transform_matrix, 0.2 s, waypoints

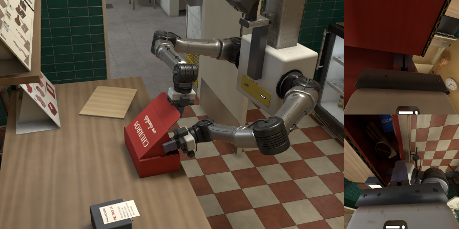R 488 43 198, 14 -2 -99, -98 12 -14, 0. L 579 127 120, 97 -11 -23, 11 99 -1, 2. Base. Camera 1130 1274 1022, -38 -77 -51, -90 44 2
right matrix: -0.120 -0.983 0.139 0.488 -0.993 0.118 -0.018 0.043 0.002 -0.141 -0.990 0.198; gripper: 0.000
left matrix: -0.228 0.106 0.968 0.579 0.011 0.994 -0.106 0.127 -0.974 -0.014 -0.228 0.120; gripper: 0.002
base: 0.000 0.000 0.000

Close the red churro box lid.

right matrix: -0.120 -0.983 0.141 0.488 -0.993 0.119 -0.017 0.043 0.000 -0.142 -0.990 0.196
left matrix: -0.224 0.105 0.969 0.579 0.009 0.994 -0.106 0.127 -0.975 -0.015 -0.224 0.119; gripper: 0.000
